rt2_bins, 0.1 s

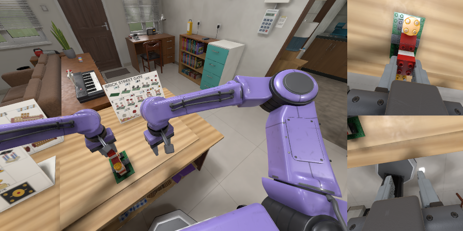R 379 -34 241, 0 0 -100, 37 -93 0, 45. L 461 198 174, 0 0 -100, 36 -93 0, 31. Base. Camera 129 -20 672, 69 -18 -70, -25 -97 0

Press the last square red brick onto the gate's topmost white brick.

0 128 128 128 128 128 128 132 128 128 128 128 128 129 254 128 128 128
